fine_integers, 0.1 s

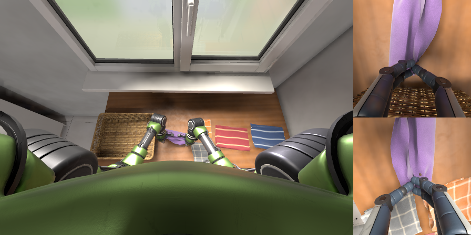R 282 -72 60, 10 14 -99, 99 -15 8, 0, tips 0 -6 145, 12 6 148, -12 6 145. L 307 85 56, 10 -13 -99, -98 13 -12, 0, tips 0 9 146, 12 -2 147, -12 -4 146. Base. Head 0 69. Camera 88 0 1016, 36 0 -93, 0 -100 0
28162,-7157,6001,-23423,-20238,-2612,0,0,-599,14546,1151,596,14782,-1152,635,14464,30704,8540,5626,20536,-23526,2610,0,0,869,14550,1151,-224,14736,-1151,-422,14614,0,0,0,-7,11997

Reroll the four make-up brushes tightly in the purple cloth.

28961,-7257,6308,-23561,-20198,-2773,0,0,427,14028,1152,-628,14259,-1151,364,14346,31404,8439,5832,20586,-23612,2773,0,0,-241,14046,1152,770,14313,-1152,235,14305,2,1,0,-12,11994
